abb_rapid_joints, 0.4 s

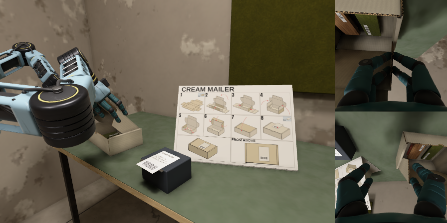R joints 72 59 -58 135 -113 94 152, 446 -175 190, 50 6 -86, -13 99 0, 88, tips 19 -52 131, 19 52 131, -19 52 131, -19 -52 131. L joints 122 35 -125 132 49 -69 22, 489 107 143, 73 1 -68, -4 100 -4, 0, tips 18 8 130, 19 -4 130, -19 -6 131, -19 6 130. Torso joints 613. Base. Camera 148 -837 374, 63 74 -26, 75 -66 -4
T_ROB_R: MoveAbsJ [72.0,59.2,-58.5,135.3,-113.1,94.1,151.6], vmax, fine, tool0;
T_ROB_R: g_MoveTo 88.2;
T_ROB_R: Set_thumb [18.8,-52.2,131.2];
T_ROB_R: Set_index [18.6,52.2,131.3];
T_ROB_R: Set_middle [-18.6,52.2,131.3];
T_ROB_R: Set_ring [-18.6,-51.8,131.3];
T_ROB_L: MoveAbsJ [121.6,35.3,-125.2,132.2,48.5,-69.3,22.1], vmax, fine, tool0;
T_ROB_L: g_MoveTo 0.0;
T_ROB_L: Set_thumb [18.4,8.2,129.6];
T_ROB_L: Set_index [18.6,-4.2,129.7];
T_ROB_L: Set_middle [-18.6,-5.9,130.6];
T_ROB_L: Set_ring [-18.6,6.4,130.5];
Set_torso [613.4];
Set_base [0.0,0.0,0.0];

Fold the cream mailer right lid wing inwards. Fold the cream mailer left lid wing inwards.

T_ROB_R: MoveAbsJ [68.0,64.5,-52.2,124.0,-95.8,82.6,131.7], vmax, fine, tool0;
T_ROB_R: g_MoveTo 89.3;
T_ROB_R: Set_thumb [18.7,-52.6,131.1];
T_ROB_R: Set_index [18.6,53.5,131.4];
T_ROB_R: Set_middle [-18.6,53.3,131.1];
T_ROB_R: Set_ring [-18.6,-52.8,131.2];
T_ROB_L: MoveAbsJ [121.5,35.2,-125.2,132.0,48.6,-69.2,22.2], vmax, fine, tool0;
T_ROB_L: Set_thumb [18.4,-12.8,117.5];
T_ROB_L: Set_index [18.6,26.3,106.0];
T_ROB_L: Set_middle [-18.6,28.2,105.5];
T_ROB_L: Set_ring [-18.6,-29.5,102.5];
Set_base [0.0,-0.3,0.0];
